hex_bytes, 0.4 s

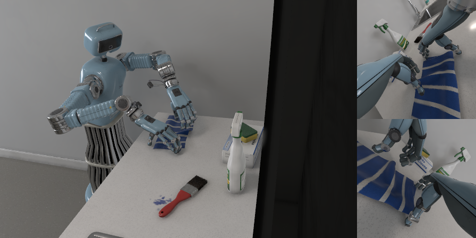R -125 741 1104, -5 100 -3, 93 3 -37, 108, tips 17 24 126, 25 155 127, 6 157 127, -11 156 122, -28 154 104. L -50 694 1216, -3 99 14, -41 -14 90, 59, tips 16 -51 128, 25 -127 127, 7 -127 127, -11 -128 123, -27 -131 106. Camera 758, -4 49 87, 100 8 0

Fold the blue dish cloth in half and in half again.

7F38097C08CC7FC7D60008008008008008008008008008008008008008008008007FF8018008008007FF725800800800800800800800800800800800800800800800
